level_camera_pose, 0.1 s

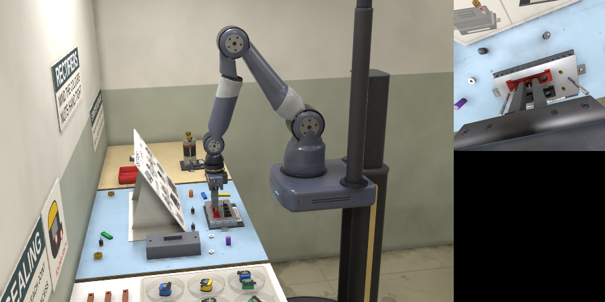R -59 713 1595, -1 100 0, -15 -1 99, 15. Base. Camera 771, -1 31 95, 100 2 0
R485678649499600500485499599015 B500500500

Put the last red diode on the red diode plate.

R485675649499600500485499599022
